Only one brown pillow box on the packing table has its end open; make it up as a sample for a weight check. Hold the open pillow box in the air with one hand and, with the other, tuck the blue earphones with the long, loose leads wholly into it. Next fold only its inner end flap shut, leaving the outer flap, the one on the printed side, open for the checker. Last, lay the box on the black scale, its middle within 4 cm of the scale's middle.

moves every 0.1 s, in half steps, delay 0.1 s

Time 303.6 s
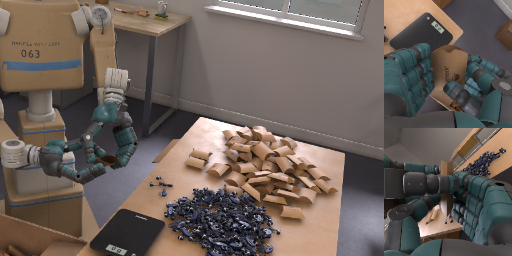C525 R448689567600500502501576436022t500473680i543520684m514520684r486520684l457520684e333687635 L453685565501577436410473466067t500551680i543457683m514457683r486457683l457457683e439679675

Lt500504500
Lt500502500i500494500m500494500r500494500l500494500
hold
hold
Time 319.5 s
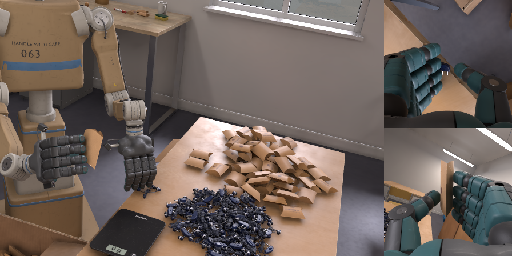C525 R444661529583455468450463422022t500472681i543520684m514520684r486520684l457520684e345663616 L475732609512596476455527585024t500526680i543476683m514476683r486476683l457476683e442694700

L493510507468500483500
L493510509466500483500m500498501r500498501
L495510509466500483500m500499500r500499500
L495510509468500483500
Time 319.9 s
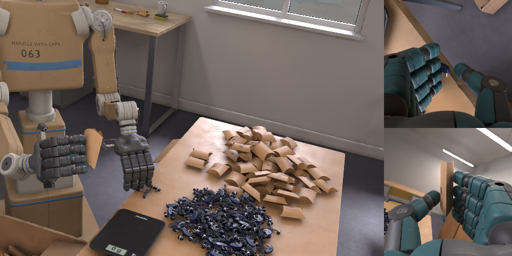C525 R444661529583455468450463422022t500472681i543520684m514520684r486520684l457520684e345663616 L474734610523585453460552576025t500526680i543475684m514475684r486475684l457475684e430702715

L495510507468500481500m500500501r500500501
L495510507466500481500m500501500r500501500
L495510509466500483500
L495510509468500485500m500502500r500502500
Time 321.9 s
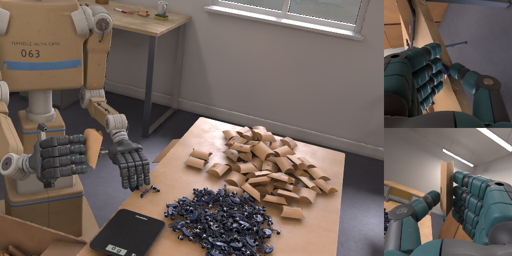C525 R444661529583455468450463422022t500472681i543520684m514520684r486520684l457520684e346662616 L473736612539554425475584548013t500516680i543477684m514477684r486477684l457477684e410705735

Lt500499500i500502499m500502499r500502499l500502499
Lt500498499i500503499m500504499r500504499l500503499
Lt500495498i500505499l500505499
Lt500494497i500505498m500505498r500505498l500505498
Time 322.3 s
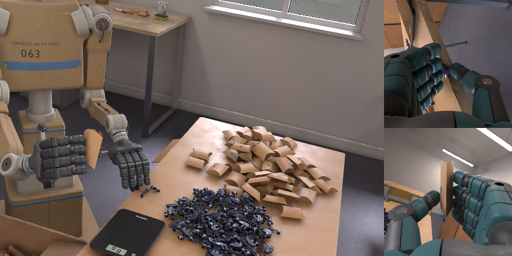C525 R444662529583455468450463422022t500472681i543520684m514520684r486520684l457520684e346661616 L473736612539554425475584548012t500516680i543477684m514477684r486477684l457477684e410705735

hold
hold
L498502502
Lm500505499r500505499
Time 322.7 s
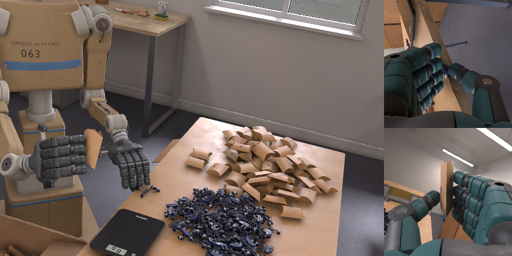C525 R444661529583455468450463422022t500472681i543520684m514520684r486520684l457520684e346661616 L473736611539554425475584548010t500514679i543478684m514478684r486478684l457478684e410705735

L498500502
hold
hold
L498498500
hold
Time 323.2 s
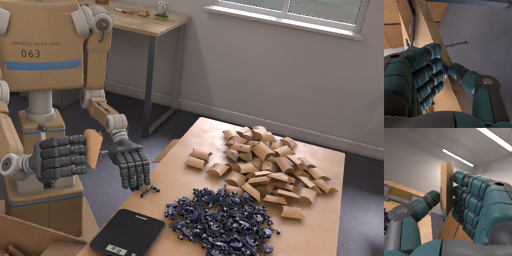C525 R444661529583455468450463422022t500472681i543520684m514520684r486520684l457520684e346661616 L473736611539554425475584548010t500515679i543478684m514478684r486478684l457478684e410705735

hold
L500498500
L500496500
hold
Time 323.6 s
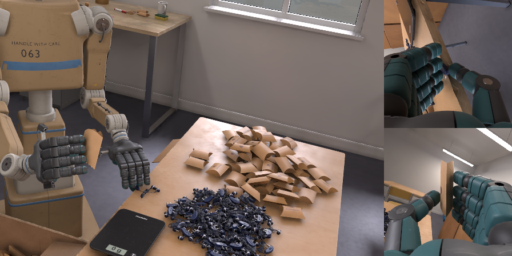C525 R444661529583455468450463422022t500472681i543520684m514520684r486520684l457520684e346661616 L474736611539555426475584548010t500515679i543478684m514478684r486478684l457478684e410705735

hold
L500496500
hold
hold
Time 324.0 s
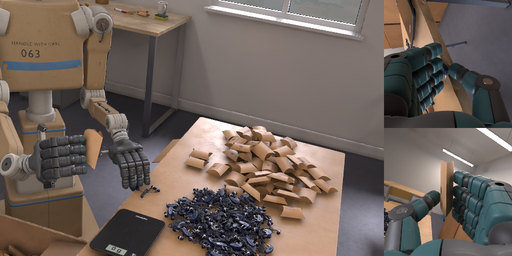C525 R444661529583455468450463422022t500472681i543520684m514520684r486520684l457520684e346661616 L474736611539555426475584549009t500514679i543479683m514479684r486479684l457479683e411705735

hold
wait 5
L498488500
L498476500
L498466498502502502500
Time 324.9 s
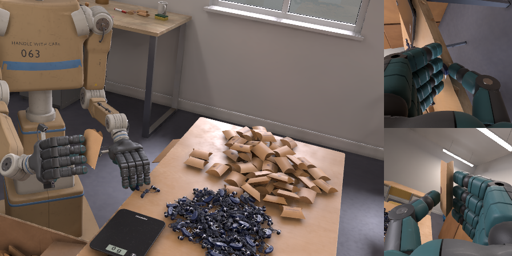C525 R444662529583455468450463422022t500472681i543520684m514520684r486520684l457520684e346661616 L474735611539555426475584549008t500514679i543479683m514479683r486479683l457479683e411705734

R495492509 L497458494504504502500t500498500m500502500r500502500
L497448490508506503500i500501500m500501500r500501500l500501500
L497436486513506505500t500500501
L496428482517508506500
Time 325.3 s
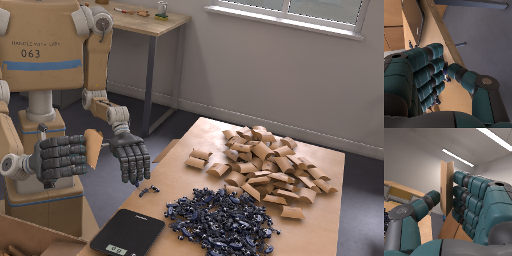C525 R444661529583455468450463422022t500472681i543520684m514520684r486520684l457520684e346661616 L473727610536558427475582552005t500512679i543481683m514481683r486481683l457481683e414705732

L494420478519510508500t500498500
L494416476519512510500t500497499
L493412473517512508500l500501500
L493408469513512509500t500497499i500502500m500503500r500503500l500502500
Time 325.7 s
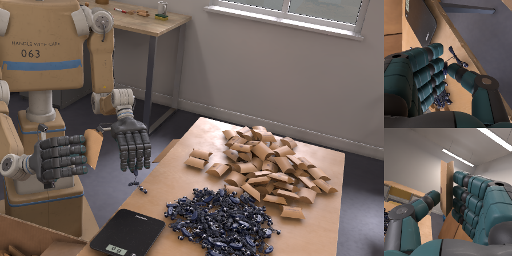C525 R444662529583455468450463422022t500472681i543520684m514520684r486520684l457520684e346661616 L472711605527569433474572564005t500512679i543481683m514481683r486481683l457481683e428703719

L490402463509512511500m500503499r500503499
L490398457507512511500t500497499l500503499
L490396455505512510500i500502499
L488396453503512510500
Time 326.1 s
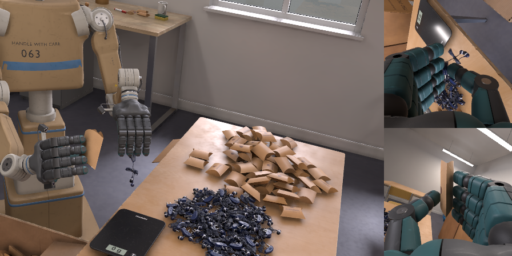C525 R445662529583455468450463422022t500472681i543520684m514520684r486520684l457520684e346661616 L471691597515576436475565572003t500512679i543482683m514482683r486482683l457482683e446693702

L488396453503510512500
L488394453503510512500t500496499
L488396453501512510500
L488396453501512510500
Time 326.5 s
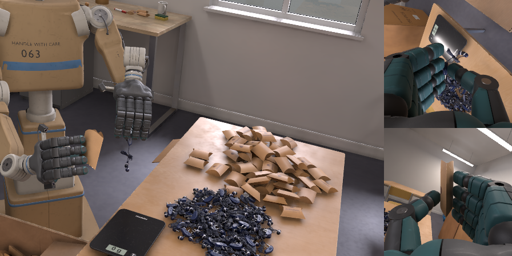C525 R445662529583455468449463422022t500472681i543520684m514520684r486520684l457520684e346662616 L468669586504578438476561576003t500512679i543482683m514482683r486482683l457482683e459676685

L486396453501512512500
L486396453501510510500
L488396453501510510500
R491490513 L486396453501512510500
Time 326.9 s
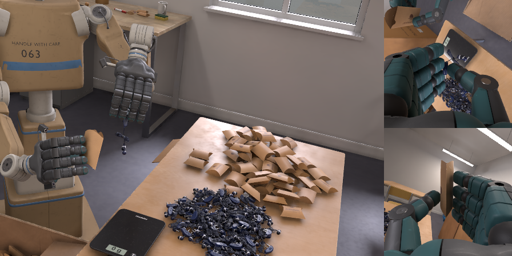C525 R445662528583455468449463422022t500472681i543520684m514520684r486520684l457520684e346662616 L465645574491579440479557579003t500511679i543482683m514482683r486482683l457482683e467650668

L486396453501510510500
L486398453501510510500
L486400453501510510500
L486410455501508510500
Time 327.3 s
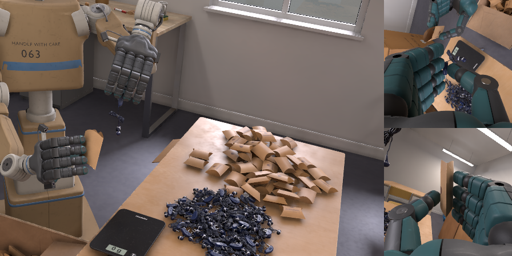C525 R445662529583455468449463422022t500472681i543520684m514520684r486520684l457520684e345663616 L463626565481580443481554582003t500511679i543482683m514482683r486482683l457482683e466631660

L482422458499508508500
L480440460498506504500
R491490513 L476460462498504502500
L473478464
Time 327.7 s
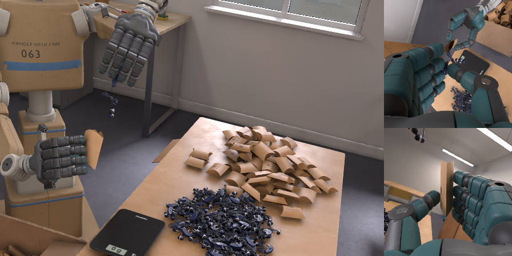C525 R445662529583455468449463422022t500472681i543520684m514520684r486520684l457520684e345663616 L460609555472579446483551584003t500511679i543482683m514482683r486482683l457482683e460607654

L471492467
L469500469498498500500
L471504473
L481502488
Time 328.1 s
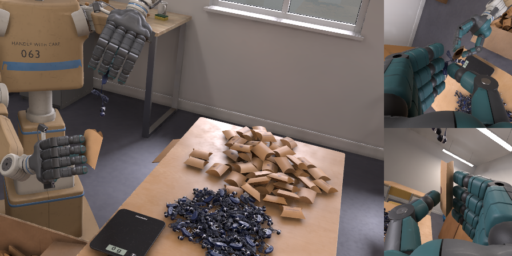C525 R444662529583455468449463422022t500472681i543520684m514520684r486520684l457520684e345664617 L453606545470579446483551584003t500511679i543482683m514482683r486482683l457482683e450591652

hold
L497504508
hold
hold
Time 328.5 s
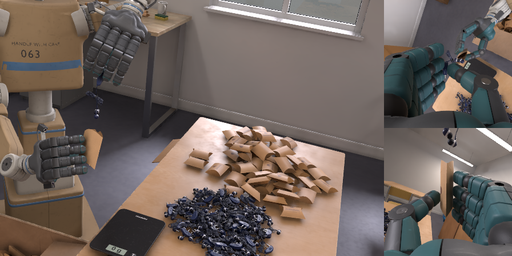C525 R444662529583455468449463422022t500472681i543520684m514520684r486520684l457520684e345664617 L452606543470579446483551584003t500511679i543482683m514482683r486482683l457482683e449590651

hold
hold
hold
L493506511503488508500
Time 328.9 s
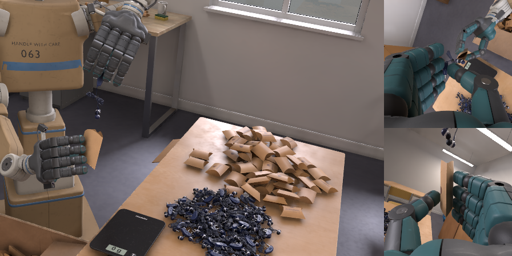C525 R444662529583455468449463422022t500472681i543520684m514520684r486520684l457520684e345664617 L452606543471579446483551584003t500511679i543482683m514482683r486482683l457482683e449590651

L493510509507474515500
L493512507510470519500
L491508507508470521500
L491508507508470519500
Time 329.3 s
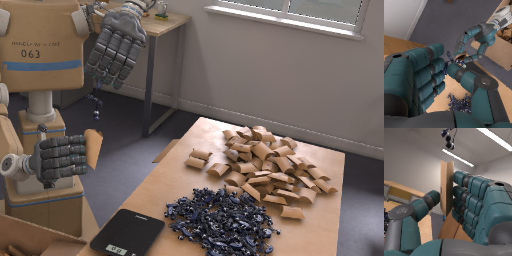C525 R444662529583455468449463422022t500472681i543520684m514520684r486520684l457520684e345664617 L452608542471579445465545582003t500511679i543482683m514482683r486482683l457482683e449593651

L492510505508470519500
L492508503508470519500
L492510505510470519500
L492508505508472519500
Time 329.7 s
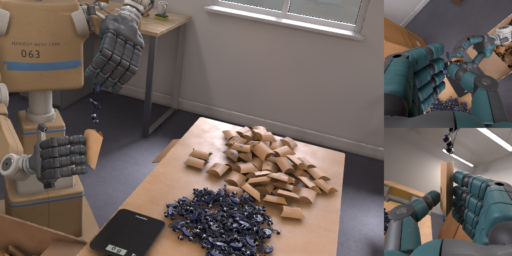C525 R444662529583455468449463422022t500472681i543520684m514520684r486520684l457520684e345664617 L451610541473578444441533574003t500511679i543482683m514482683r486482683l457482683e450598650

L492508503508472519500
L492510503508470519500
L492508505508472519500
L495504507505482512500
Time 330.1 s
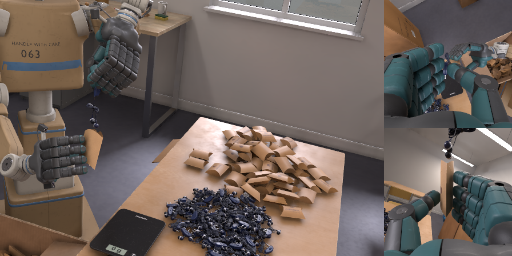C525 R444662529583455468449463422022t500472681i543520684m514520684r486520684l457520684e345664617 L450612540474578443422518560003t500511679i543482683m514482683r486482683l457482683e450601650

R493490513 L497498506
hold
hold
L497504506
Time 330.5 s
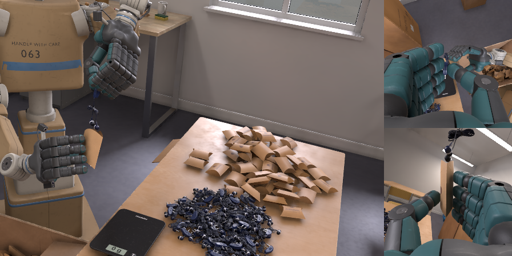C525 R444661529583455468449463422022t500472681i543520684m514520684r486520684l457520684e344665617 L450613540474578443417512554003t500511679i543482683m514482683r486482683l457482683e450602649

L496510504
L496514500
L494514501
L494514503
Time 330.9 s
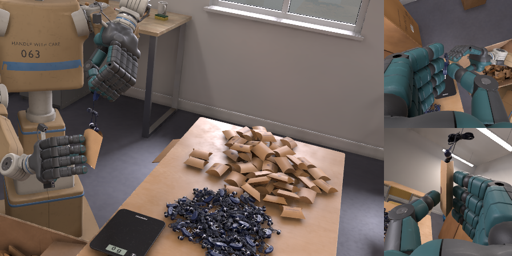C525 R444661529583455468449463422022t500472681i543520684m514520684r486520684l457520684e344665617 L450615539474578443417512554003t500511679i543482683m514482683r486482683l457482683e449603649

L494516503
L496518504500502500500
L497516506498506496500
L499510508493516489500
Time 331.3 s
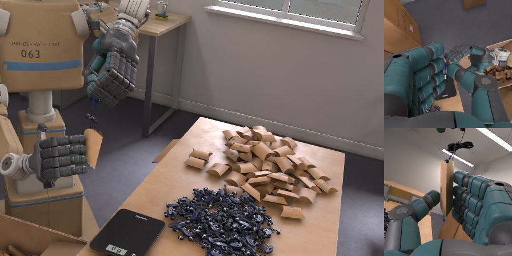C525 R444661529583455468449463422022t500472681i543520684m514520684r486520684l457520684e344665617 L449620538474578443417513555003t500511679i543482683m514482683r486482683l457482683e449606649

L499506508490528481500
L501502510490534475500
L501500510487538471500
L501500512487540471500
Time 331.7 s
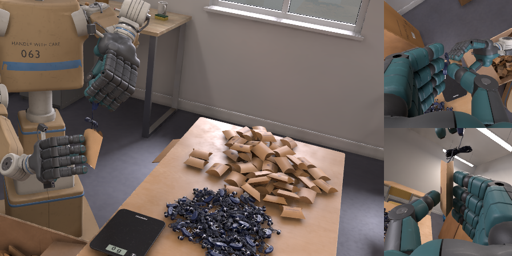C525 R444661529583455468449463422022t500472681i543520684m514520684r486520684l457520684e344665617 L450622538474578443431526567003t500511679i543482683m514482683r486482683l457482683e450608649

L501500512487540471500
L501500510487538471500
L501500510487540471500
L501500510487540471500
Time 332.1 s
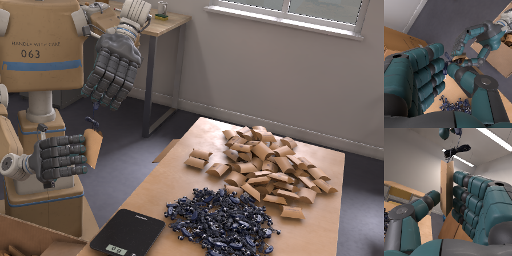C525 R444661529583455468449463422022t500472681i543520684m514520684r486520684l457520684e344665617 L451622539474578443466548581003t500511679i543482683m514482683r486482683l457482683e451609649

L501500510485540471500
L501500510485540471500
L501500510487538471500
L499498510487538471500
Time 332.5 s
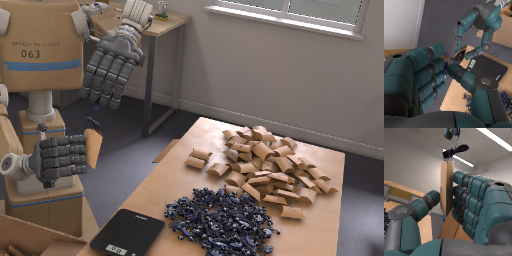C525 R444661529583455468449463422022t500472681i543520684m514520684r486520684l457520684e344665617 L452623540474578443503560580003t500511679i543482683m514482683r486482683l457482683e452611650

L499500510487540471500
L501500508487540471500
L503500508487540471500
L501500510487540471500
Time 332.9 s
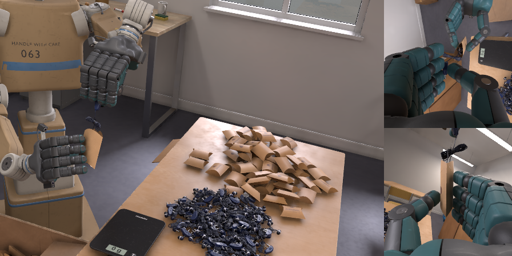C525 R444661529583455468449463422022t500472681i543520684m514520684r486520684l457520684e344665617 L452623541474578443535563569003t500511679i543482683m514482683r486482683l457482683e452612650

L501500510487536473500
L499498508493522485500
hold
hold
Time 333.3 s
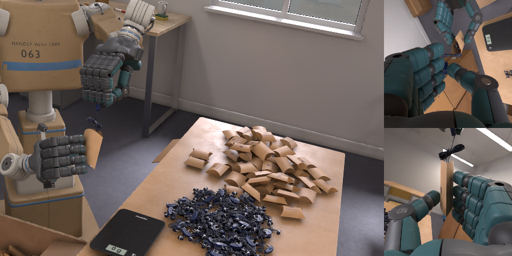C525 R444661529583455468449463422022t500472681i543520684m514520684r486520684l457520684e344665617 L453624541474578443562559552003t500511679i543482683m514482683r486482683l457482683e453612650

L497498506500500500500
hold
hold
hold
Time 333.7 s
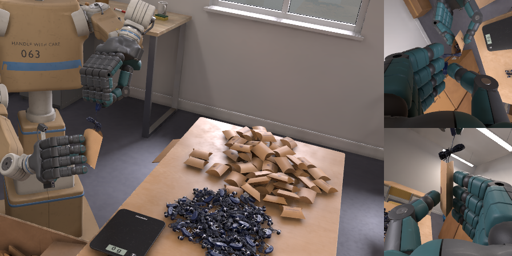C525 R444661529583455468449463422022t500472681i543520684m514520684r486520684l457520684e344665617 L453624541474578443562559552003t500511679i543482683m514482683r486482683l457482683e453612650

hold
hold
L497498506
hold
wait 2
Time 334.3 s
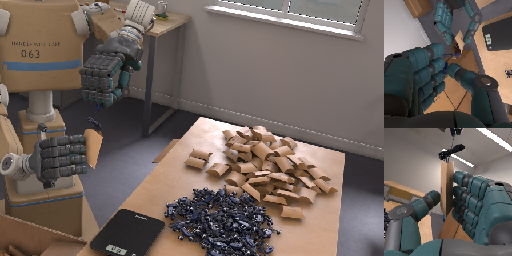C525 R444661529583455468449463422022t500472681i543520684m514520684r486520684l457520684e344665617 L453624541474578443562559552003t500511679i543482683m514482683r486482683l457482683e453612650

L497496506493516489500
L497494506488532477500
L496494504487538471500
L496494502487538471500
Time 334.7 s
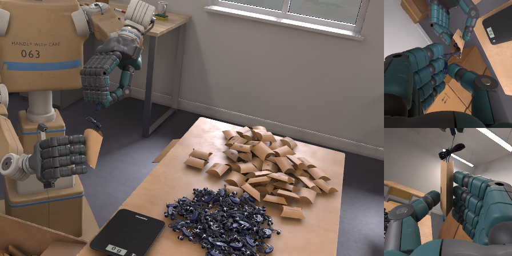C525 R444661529583455468449463422022t500472681i543520684m514520684r486520684l457520684e344665617 L453624541473578443575554538003t500511679i543482683m514482683r486482683l457482683e453613650

L494496505487536473500
R493492513 L496496504487536473500
L496496504487538473500
L496494504487538473500
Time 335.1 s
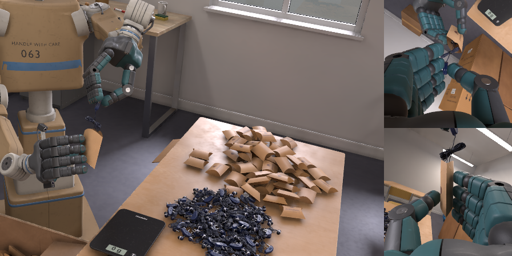C525 R444662529583455468449463422022t500472681i543520684m514520684r486520684l457520684e344666618 L453623541474578443592538509003t500511679i543482683m514482683r486482683l457482683e453612650

L496494504487536473500
L496494504485536473500
L496494504485536473500
L496496504488534475500
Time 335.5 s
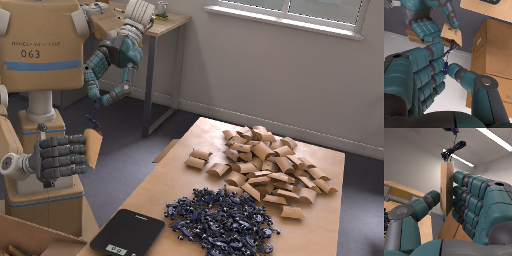C525 R444661529583455468449463422022t500472681i543520684m514520684r486520684l457520684e344666618 L452623540473577443596518479003t500511679i543482683m514482683r486482683l457482683e452611650

L496496504493522485500
hold
hold
hold
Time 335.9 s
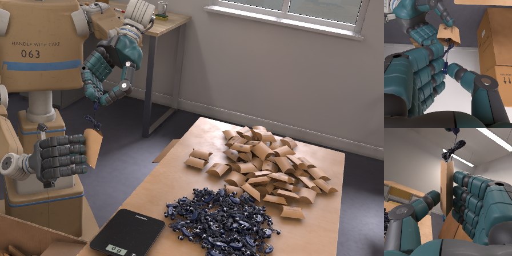C525 R444661529583455468449463422022t500472681i543520684m514520684r486520684l457520684e344666618 L452623540473577443594508466003t500511679i543482683m514482683r486482683l457482683e452610650

L496498504495512488500
L494498501492524479500
L492498499490530477500
L490500501490530477500
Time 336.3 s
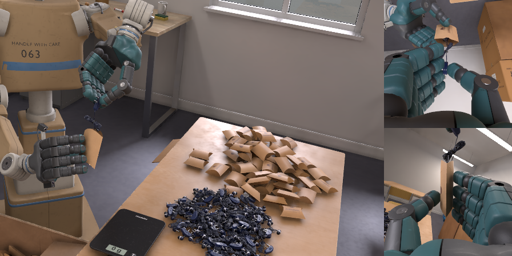C525 R444661529583455468449463422022t500472681i543520684m514520684r486520684l457520684e344666618 L452622539474578443588494452003t500511679i543482683m514482683r486482683l457482683e451609650

L492504503490530477500
L494506503490528479500
L496506504490526481500
L497506506492522483500
